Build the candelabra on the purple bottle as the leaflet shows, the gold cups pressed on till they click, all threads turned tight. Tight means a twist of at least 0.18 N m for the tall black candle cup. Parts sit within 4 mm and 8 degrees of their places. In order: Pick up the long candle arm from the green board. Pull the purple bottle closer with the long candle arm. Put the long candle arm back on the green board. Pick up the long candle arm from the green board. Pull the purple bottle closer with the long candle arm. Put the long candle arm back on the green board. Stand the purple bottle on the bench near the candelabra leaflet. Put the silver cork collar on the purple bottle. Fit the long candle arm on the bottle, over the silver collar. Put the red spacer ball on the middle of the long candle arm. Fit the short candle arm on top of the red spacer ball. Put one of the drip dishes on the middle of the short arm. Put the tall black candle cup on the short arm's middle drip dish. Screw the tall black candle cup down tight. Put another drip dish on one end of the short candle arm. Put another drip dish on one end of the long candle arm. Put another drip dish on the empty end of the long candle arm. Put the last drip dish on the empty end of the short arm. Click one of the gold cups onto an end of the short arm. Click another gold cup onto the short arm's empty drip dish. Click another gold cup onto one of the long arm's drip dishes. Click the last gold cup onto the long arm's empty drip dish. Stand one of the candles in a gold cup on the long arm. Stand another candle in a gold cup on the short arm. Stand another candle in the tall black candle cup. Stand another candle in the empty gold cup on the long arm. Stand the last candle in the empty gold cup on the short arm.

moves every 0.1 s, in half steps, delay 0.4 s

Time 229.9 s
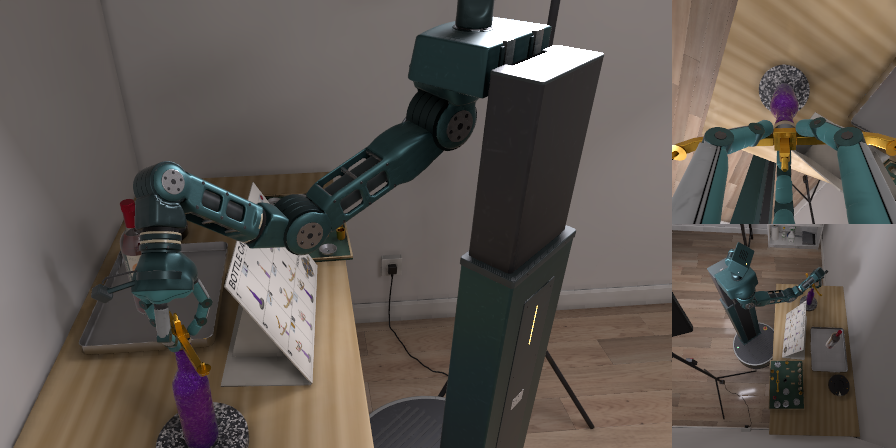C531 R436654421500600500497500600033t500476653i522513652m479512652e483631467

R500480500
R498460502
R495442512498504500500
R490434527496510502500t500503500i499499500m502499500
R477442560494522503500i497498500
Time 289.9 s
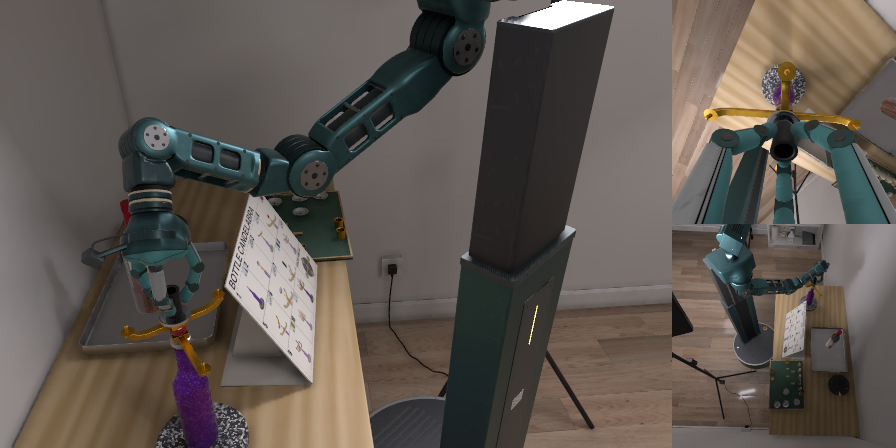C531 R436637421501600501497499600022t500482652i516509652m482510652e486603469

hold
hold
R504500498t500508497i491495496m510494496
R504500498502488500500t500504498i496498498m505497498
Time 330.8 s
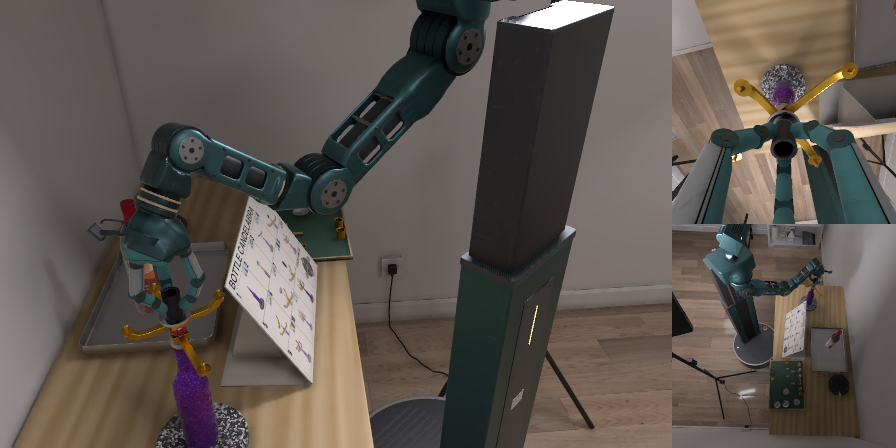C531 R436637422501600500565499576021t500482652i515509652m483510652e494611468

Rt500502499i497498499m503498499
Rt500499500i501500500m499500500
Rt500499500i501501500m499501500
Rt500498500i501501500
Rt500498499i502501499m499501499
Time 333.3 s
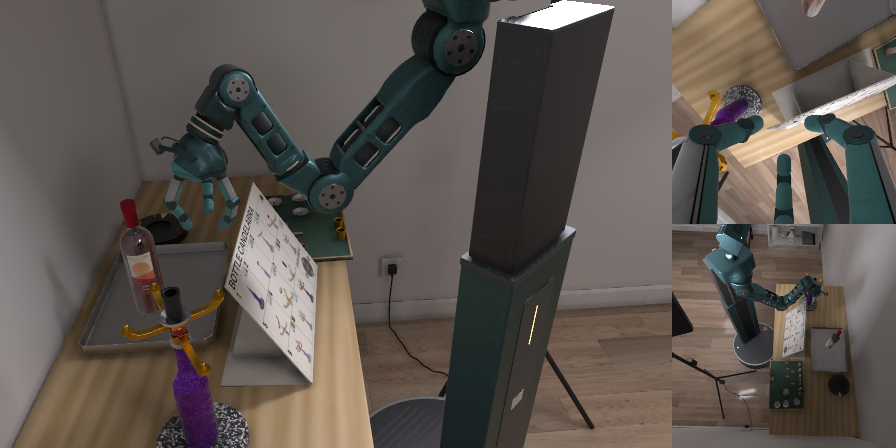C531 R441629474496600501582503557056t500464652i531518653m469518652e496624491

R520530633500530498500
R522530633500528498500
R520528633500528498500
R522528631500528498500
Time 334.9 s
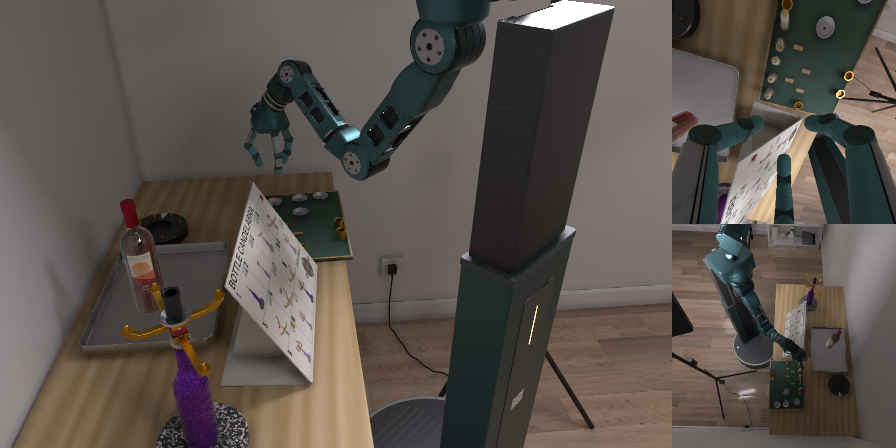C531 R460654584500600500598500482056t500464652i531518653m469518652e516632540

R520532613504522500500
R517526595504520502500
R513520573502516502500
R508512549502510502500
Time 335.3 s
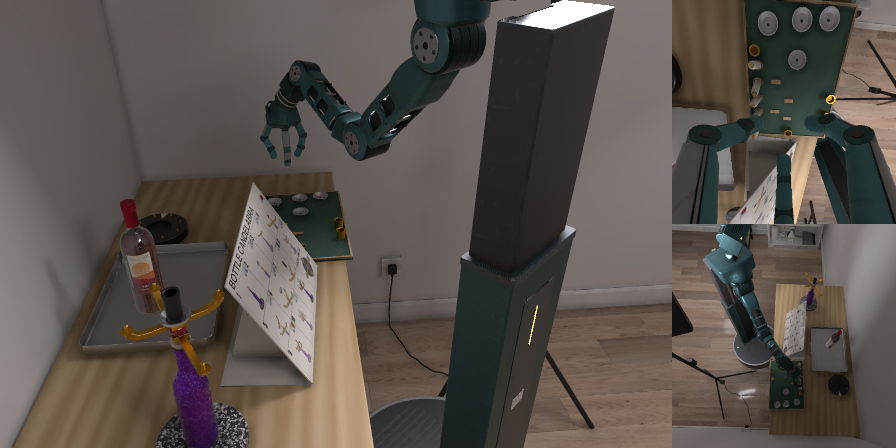C531 R465662610501600499593499463056t500464652i531518653m469518652e518625552

R505506532502506500500
hold
hold
R498500498
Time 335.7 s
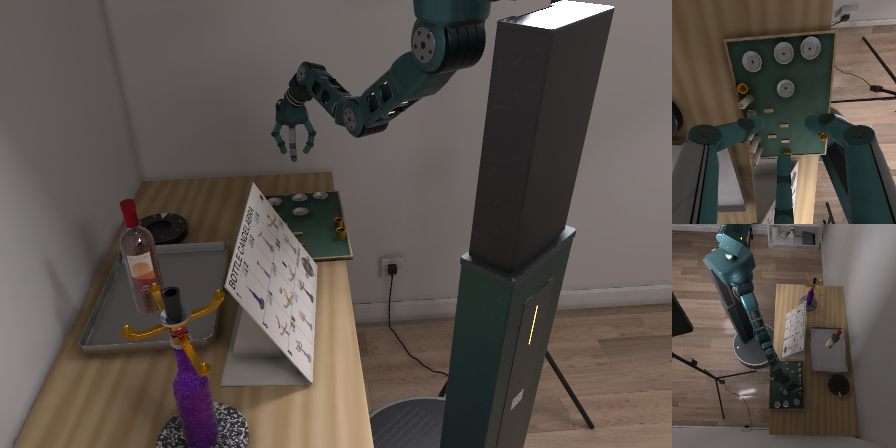C531 R469667628500600499587499451056t500464652i531518653m469518652e518616563

hold
R500502500
R500510500e500510498
R500522500e500524498
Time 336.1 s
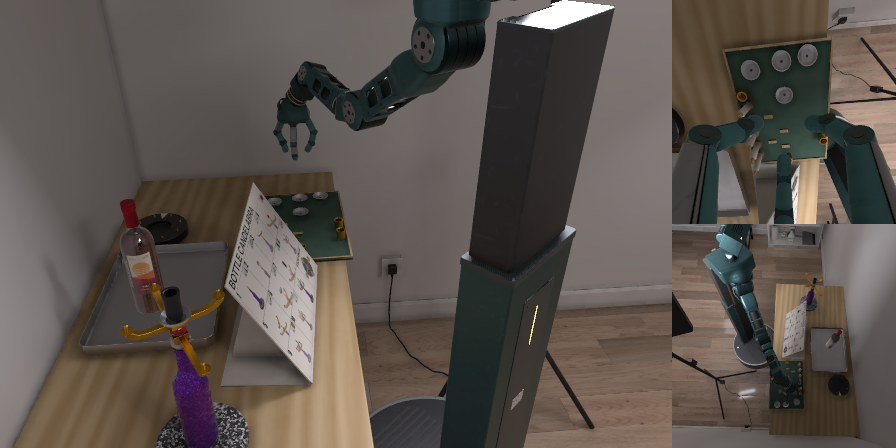C531 R470668631500600500587500450056t500464652i531518653m469518652e517613565

R500534500e500538498
R498544500e500546498
R498556500e500548498
R500558500e500548498
R500554500e502548498
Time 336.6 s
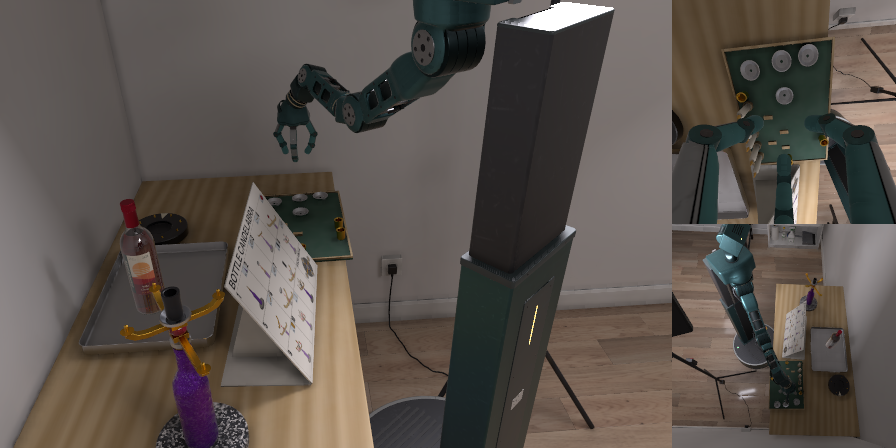C531 R469670631500600500587500450056t500464652i531518653m469518652e517615565

R500546500e502548498
R500546500e500548498
R500548500e500548498
R500550500e500548498
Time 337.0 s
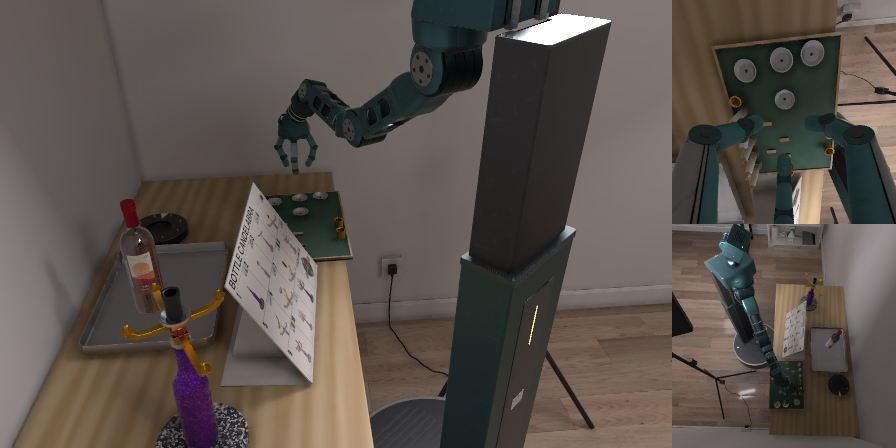C531 R469681631501600500587499450056t500464652i531518653m469518652e517625565

R500546500e500548498
R500544500e500548498
R500546500e500548498
R500542500e500548500
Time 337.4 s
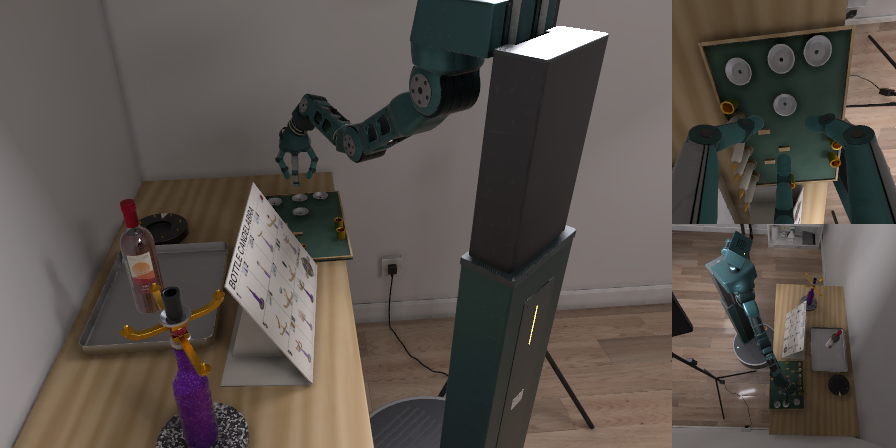C531 R469691631500600500587500450056t500464652i531518653m469518652e517635565

R500532500e500546500
R500518500e500530500
Re500510500
hold
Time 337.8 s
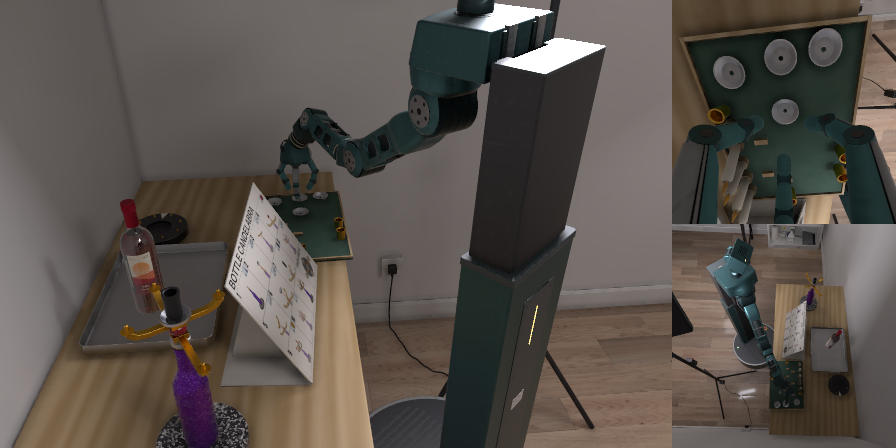C531 R469701631500600500587500450056t500464652i531518653m469518652e517645565

hold
R500502500
hold
R500506500
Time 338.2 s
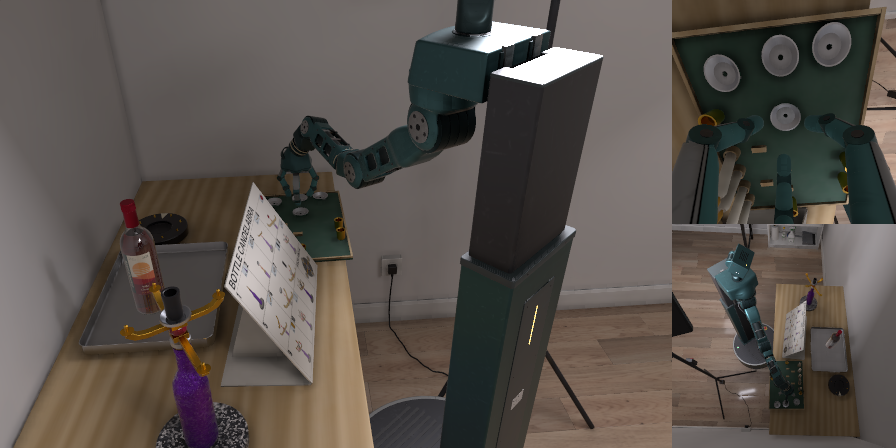C531 R469705631500600500587500450056t500464652i531518653m469518652e517651565

R502518502
R504534502
R502548502
R502550500502500502500
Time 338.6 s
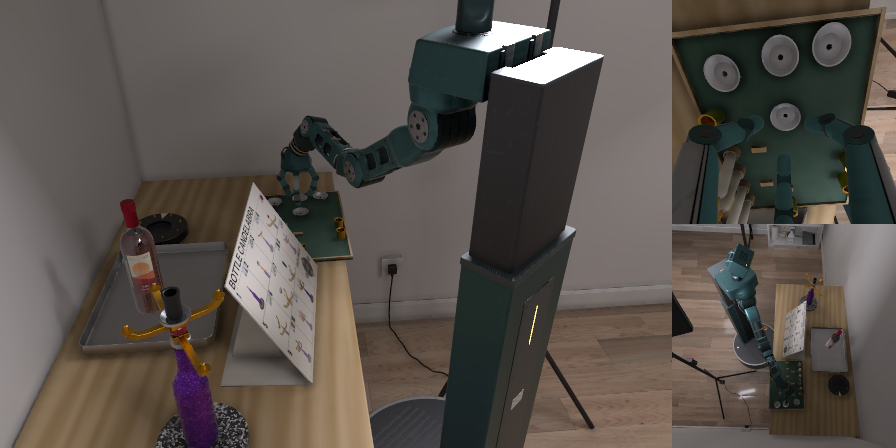C531 R469705631500600500587500450056t500464652i531518653m469518652e517651565

R500544500
R500532500t500505500i495497500m504498500
R500518502500500500500
R500510500t500505500i495497500
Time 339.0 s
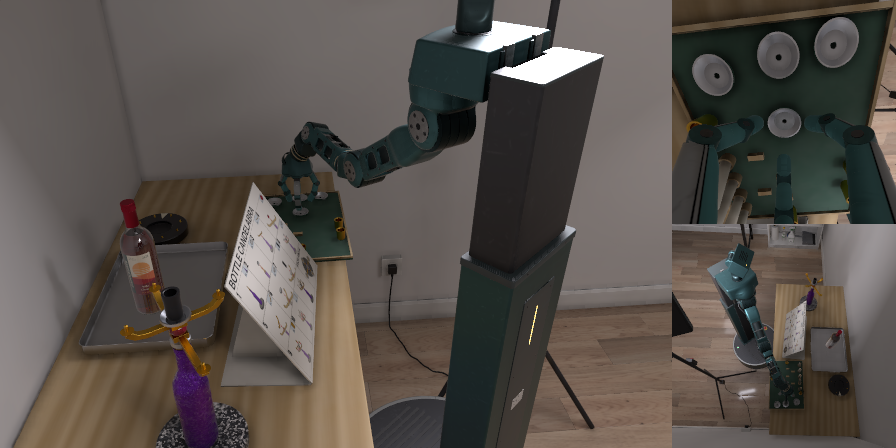C531 R470711631501600500587499450056t500464652i531518653m469518652e517650565

Rt500505500i495497500m504498500
Rt500501500i497498499m502499500
Rt500504498i493496497m506496498
Rt500506497i491495496m509495497
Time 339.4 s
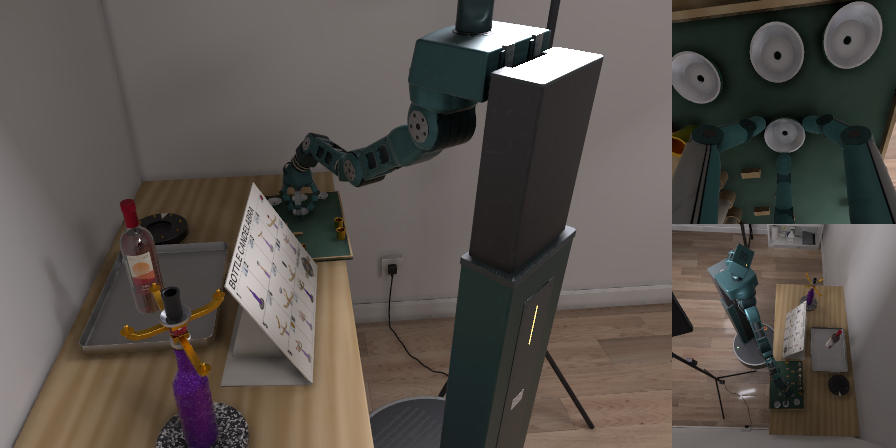C531 R470718631500600500587500450050t500467652i528516653m471517652e517650566

hold
hold
R500480500
R496458496
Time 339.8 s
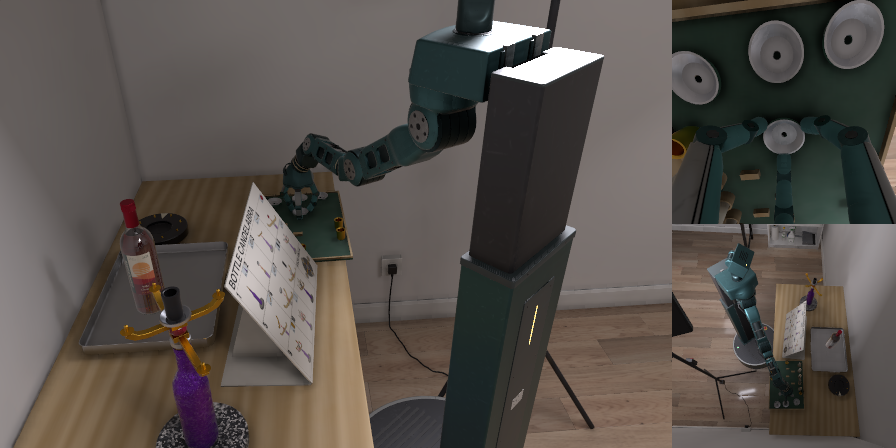C531 R470719632500600501587500450046t500469653i526515653m472516652e517650566

R484432481500498500500
R473414464500494498500
R457404446500492498500
R448406430498490498500
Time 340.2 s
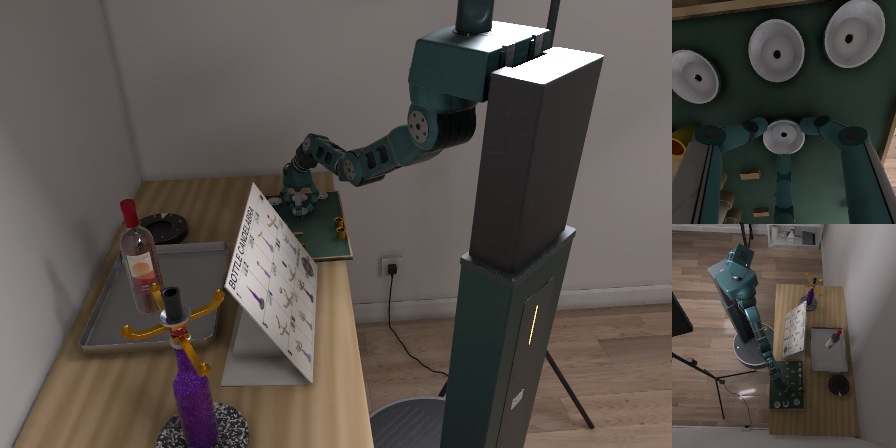C531 R470718631500600500587500450045t500469652i526515652m472516652e517650566

R440414417498488498500
R436420411498486498500
R435428407498484498500
R437430403498484498500
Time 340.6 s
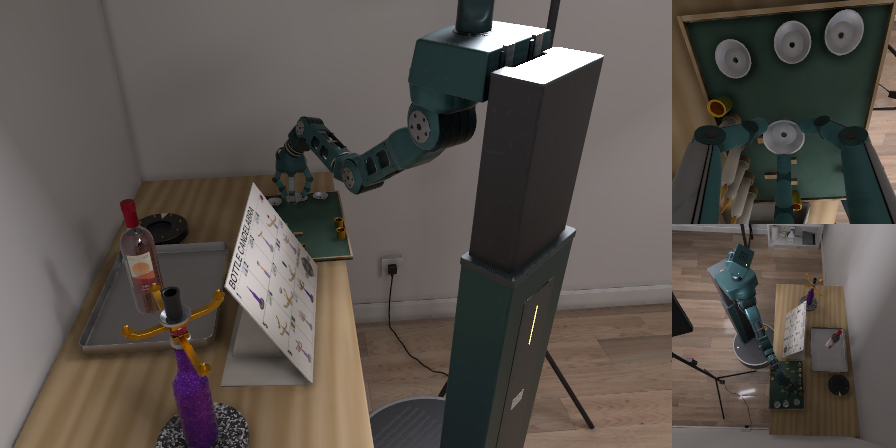C531 R465701625500600501588500453045t500469652i526515652m472516652e516654561

R439434399498482500500
R443438397498482500500
R446444392498480500500
R448446390498478498500
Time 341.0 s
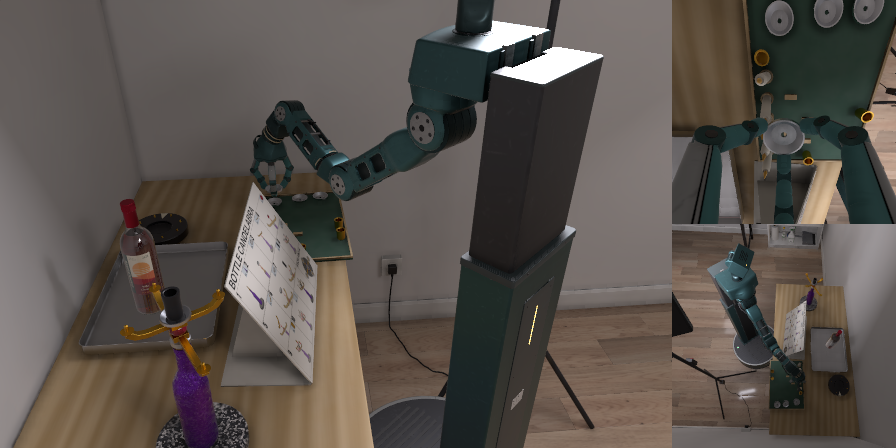C531 R452684607501600501592499462045t500469652i526515652m472516652e508654555

R452450386498478500500
R454452386500478500500
R459456381500476500500
R461458379500474500500
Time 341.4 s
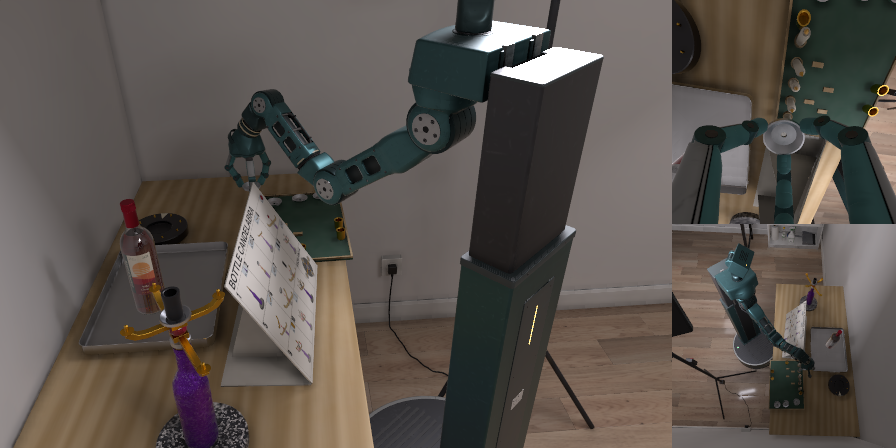C531 R440672586501600500597500474045t500469652i526515652m472516652e499652548

R465462379498474500500
R469464378498474500500
R475466376500474500500
R477466374500472502500
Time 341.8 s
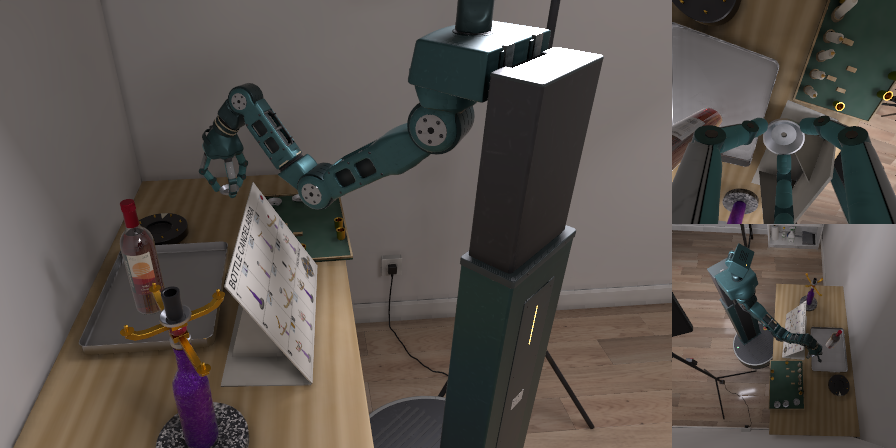C531 R431662562501600501600499490045t500469652i526515652m472516652e490649538

R480468371500472500500
R484470371500472500500
R486470371500472500500
R491472372498472500500
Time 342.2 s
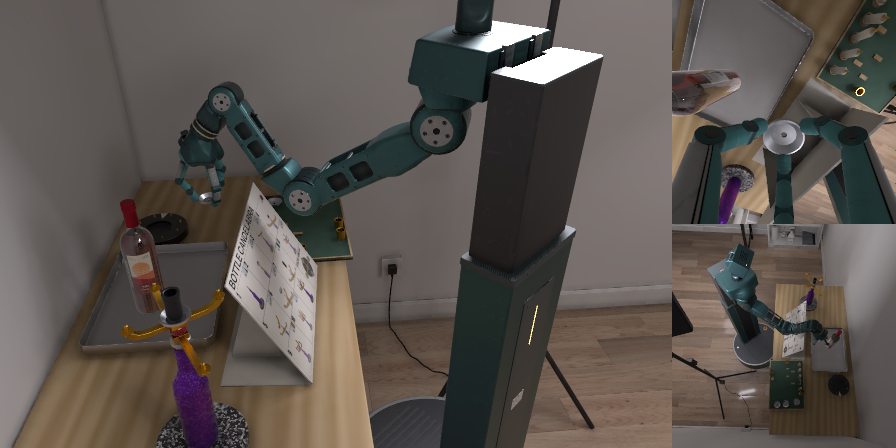C531 R424654537500600501600499509045t500469652i526515652m472516652e483646526

R493472372498472500500
R494474370500472500500
R494474370500472500500
R498474370500470500500
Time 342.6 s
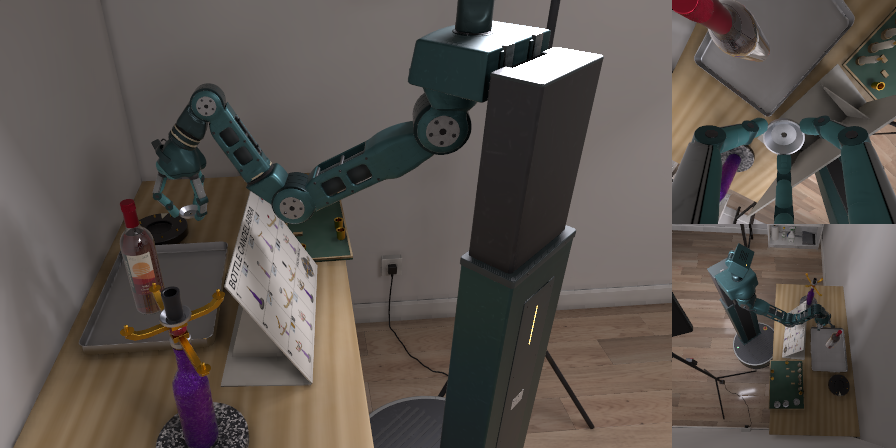C531 R421648510500600502596500529045t500469652i526515652m472516652e478642511

R500474369498470500500
R503474371498472500500t500505499i493496498m508494497
R503474371498472500500
R505474371498472500500
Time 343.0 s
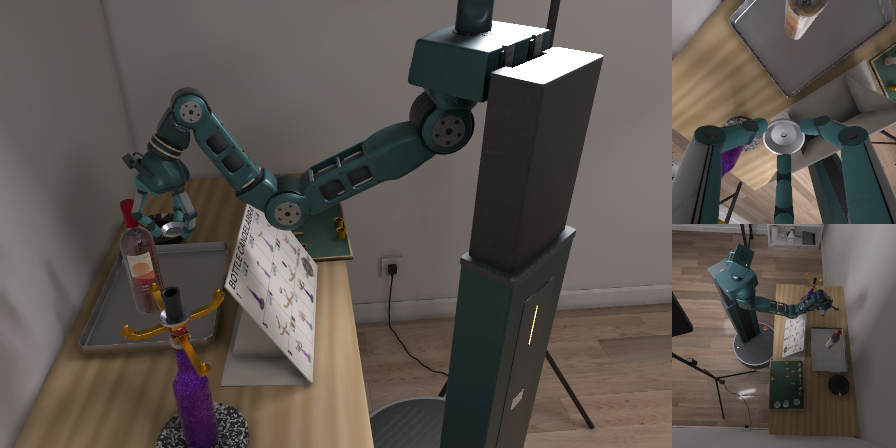C531 R419642483500600502588499548045t500469652i526515652m472516652e475636496

R505472371498472500500
R505472371498472500500m507494497
R505474377498474500500m507494497
R506478387498476502500m507494497
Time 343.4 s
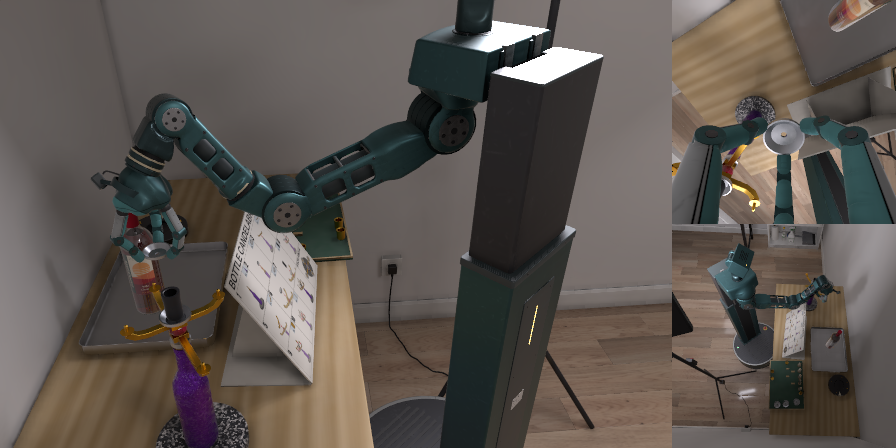C531 R419637456500600502576499565045t500469652i526515652m473516652e475628481

R506480407498480502500m507494497
R503484425498484500500m507494497
R501488448498488500500m507494497
R501492466498492502500m507494497
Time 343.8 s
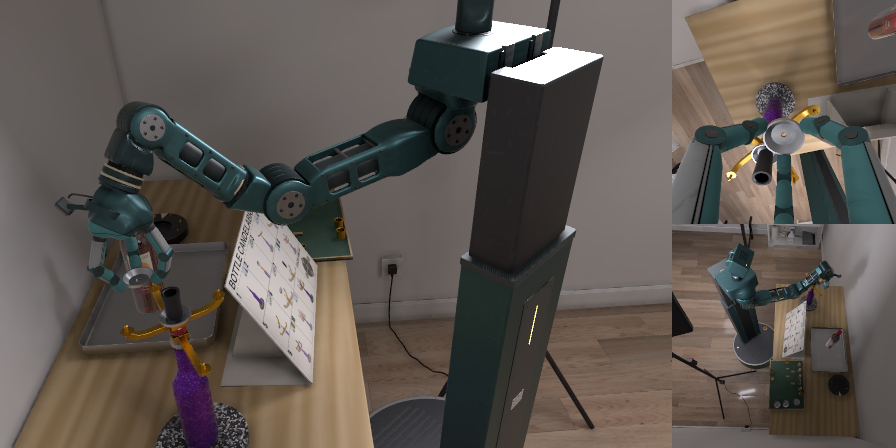C531 R420631429501600501562498579045t500469652i526515652m473516652e477614467

R499496484498496502500m507494497
Rm507494497
Rm507494497
Rm507494498
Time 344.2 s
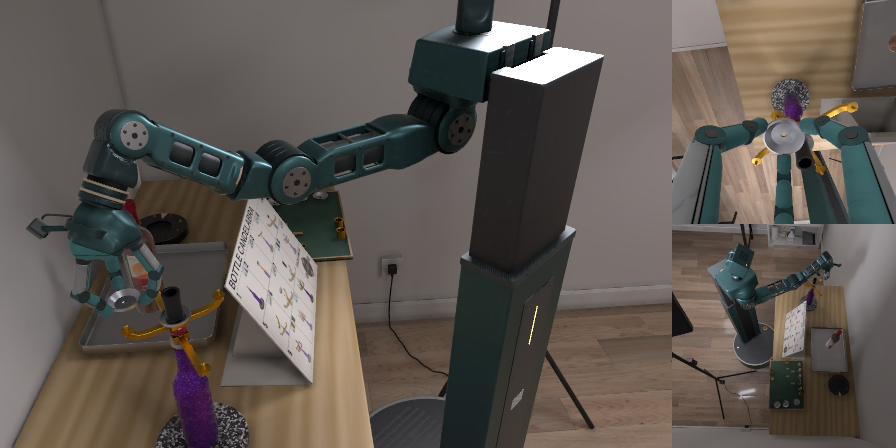C531 R422628413501600501551498586045t500469652i526515652m473516652e479600459

R500500500m507494498
Rm507494498
R500508502m507494497
R496522504m507494497
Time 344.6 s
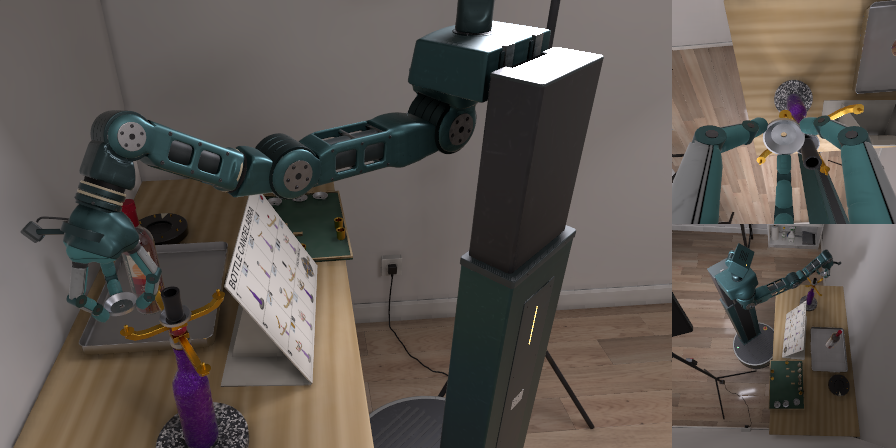C531 R421628410500600501550499587045t500469652i526515652m473516652e480598459

R494536505m507494497
R496540502498500500500m507494497
R500538502m507494497
R500530502m507494497
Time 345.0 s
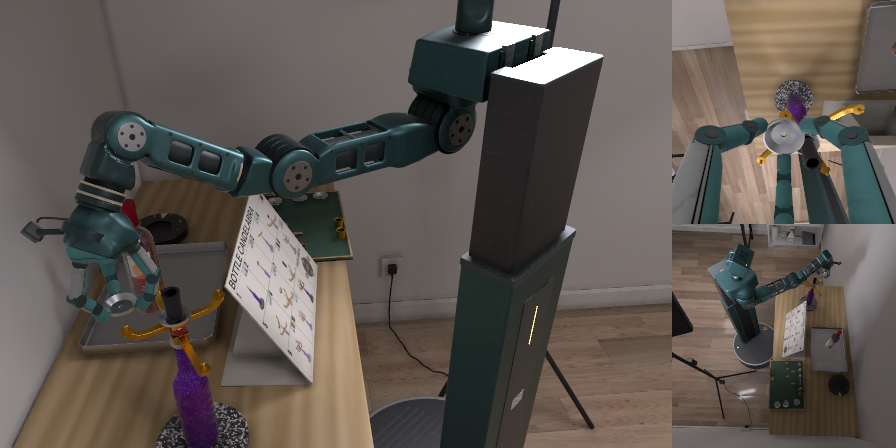C531 R421628410500600500550500587045t500469652i526515652m473516652e480599459

R500522502m507494497
R500520500m507494498
R500514500m507494498
R500508500m507494498
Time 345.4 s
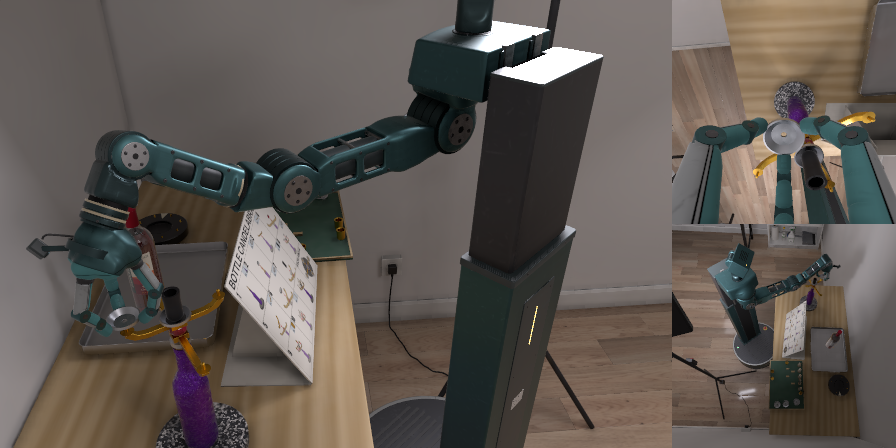C531 R421636411500600500550500587045t500469652i526515652m473516652e480606459

Rm507494497
Rt500506498m507494497
Rm507494497
Rt500503499i496498499m503497499
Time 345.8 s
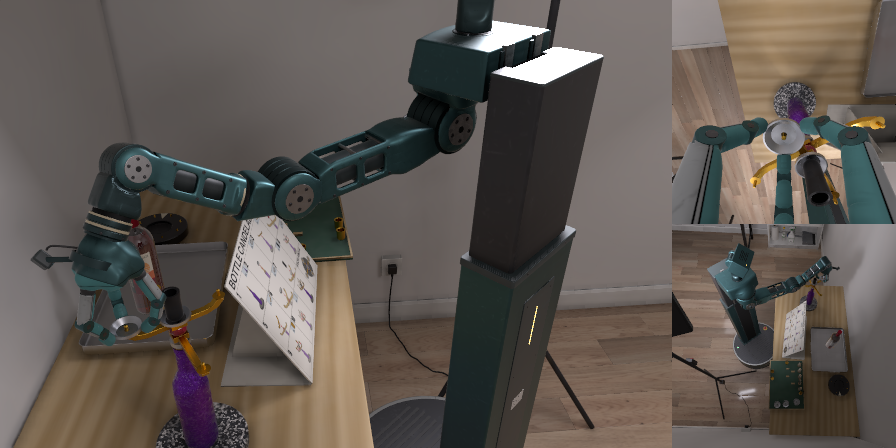C531 R421640411500600500550500587045t500469652i526515652m473516652e480609460

R500504500502502498500t500499500i499500500m500500501
Rt500499500i501500500m499500500
R500502500500504500500t500498500i502501500m499501500
Rt500498500i502501500m498501500
Rt500497500i503502500m498501500
R500488504500502500500i503502500m498501500
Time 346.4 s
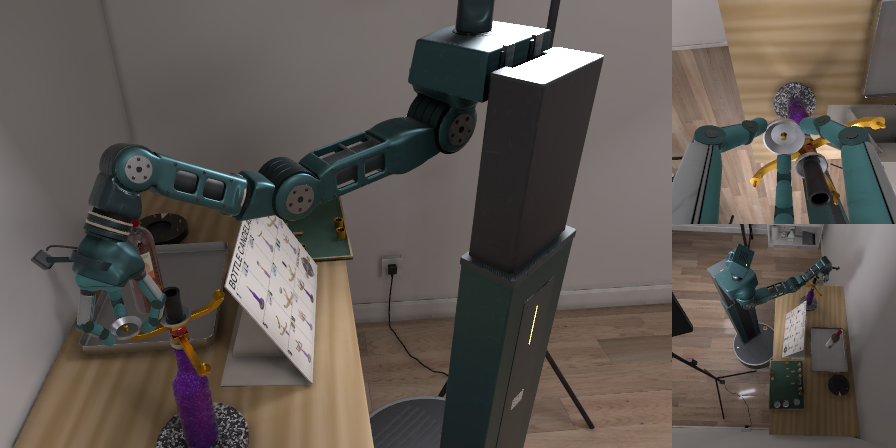C531 R421640411500600500550500586046t500469652i526515652m472516652e480609460

R499470508500504498500t500498500
R491458533500510498500
R484456570500516498500
R477464604500524498500
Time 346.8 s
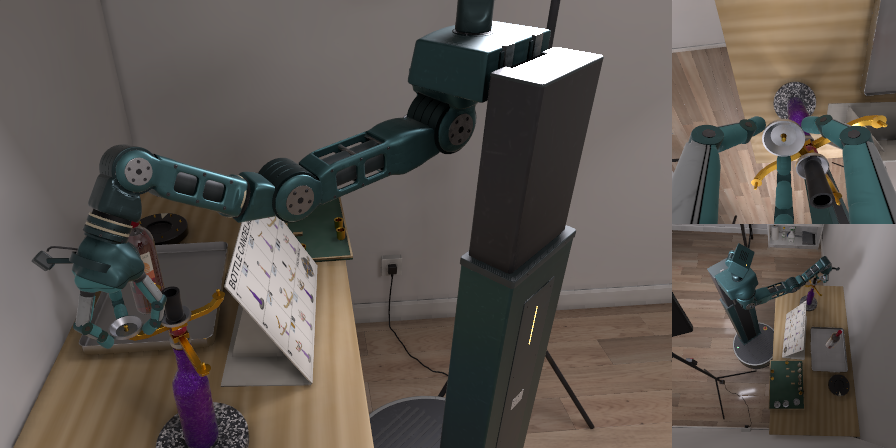C531 R421640411500600500552500586051t500466652i529517653m471517652e480609459

R477478625500528498500m499500500
R480494634500530500500
R484504636502528500500
R490510635502528500500
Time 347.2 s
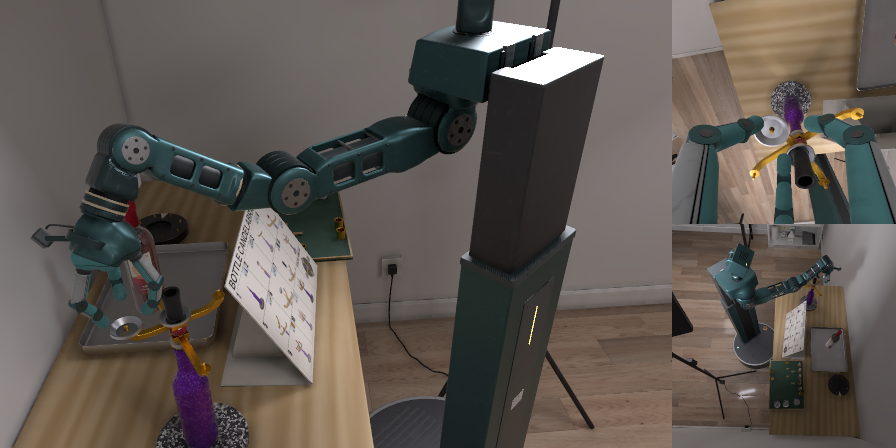C531 R419633418501600500557500582055t500464652i531518653m469518652e478607462

R494516637500528500500
R498520637500526502500
R502524636500524502500
R508526634500524502500
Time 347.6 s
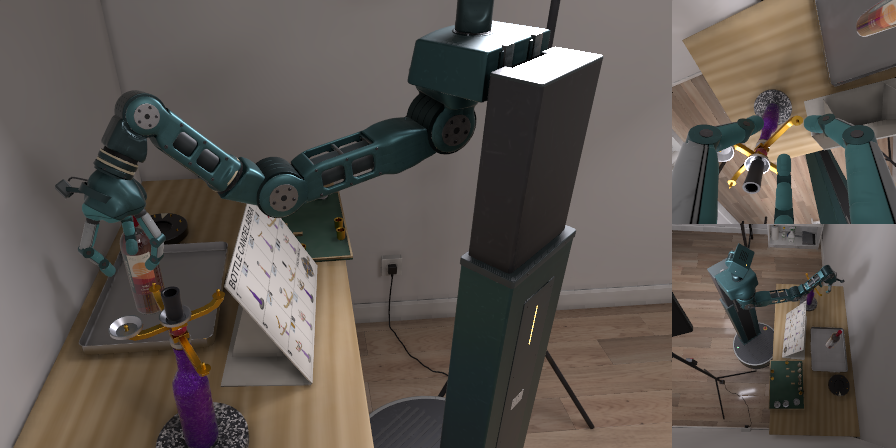C531 R415631444501600499573500569055t500464652i531518653m469518652e473617475

R512528633500524502500
R516528633500524502500
R520528633498524502500
R524528632498524502500
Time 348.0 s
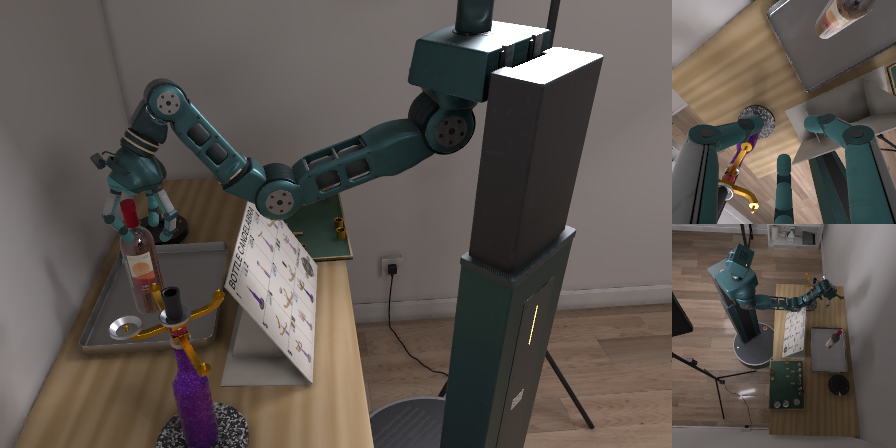C531 R414634473499600498584502554055t500464652i531518653m469518652e472627491

R526526632500524500500
R530524630500522500500
R534522630500522500500
R538520629500522500500
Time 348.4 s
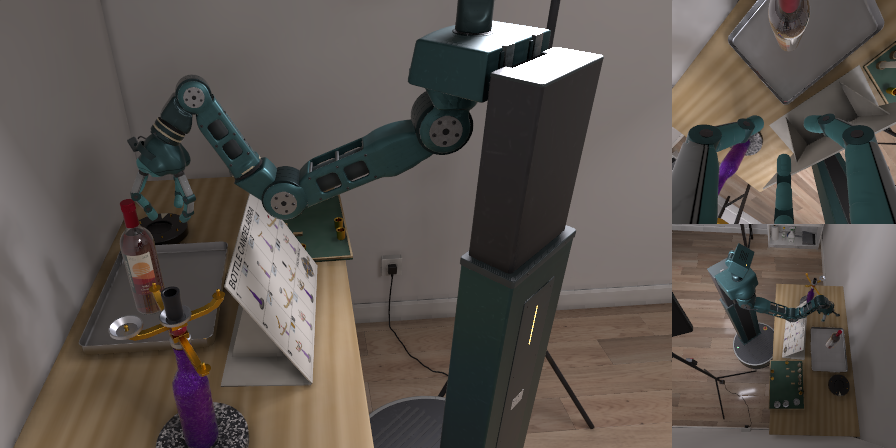C531 R417640500496600498592504538055t500464652i531518653m469518652e475637508

R540518629500522498500
R544516629500522498500
R545514626500522498500
R547512626502522498500
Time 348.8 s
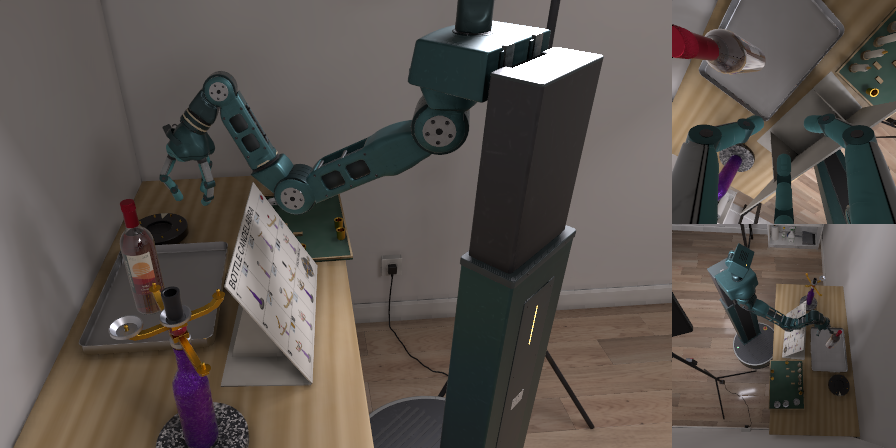C531 R423646527495600497597505522055t500464652i531518653m469518652e480643524

R551510626502522498500
R553510624502522498500
R555508626502520498500
R557508623502520498500
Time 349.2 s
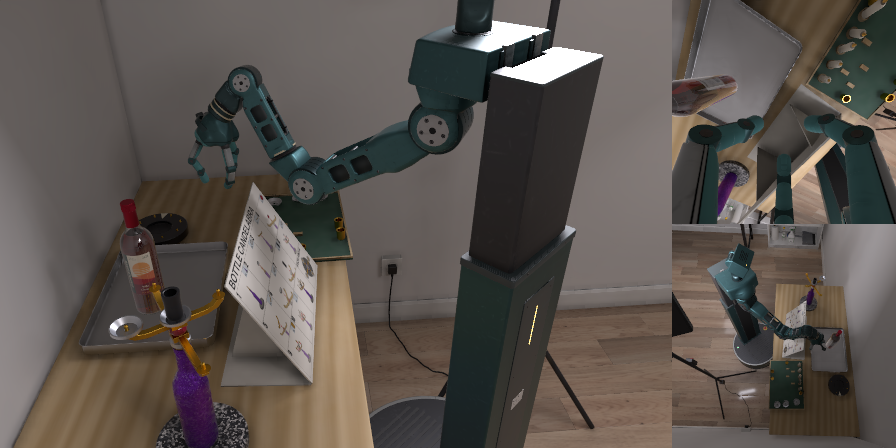C531 R432649554496600497600504507055t500464652i531518653m469518652e487645539

R561508623502520498500
R563510621502520498500
R563508621502520500500
R565508619502520500500
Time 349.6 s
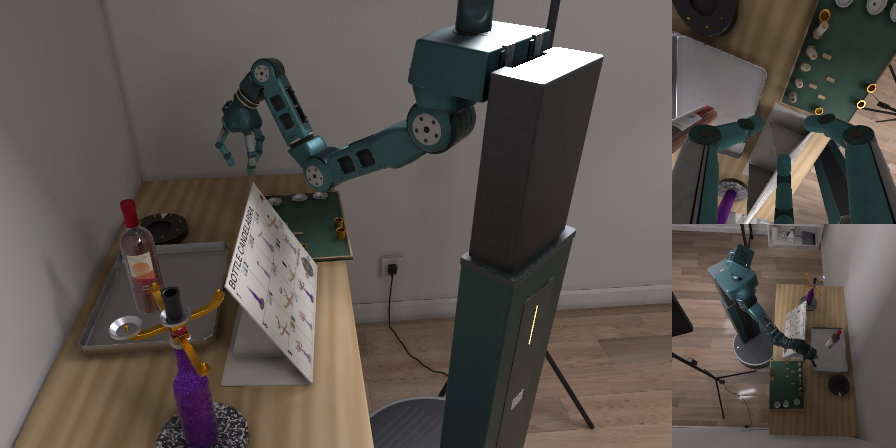C531 R443651580497600498600503491056t500464652i531518653m469518652e495644552

R567506619502520500500
R567506617504520500500
R567506619504520500500
R564508615504518500500
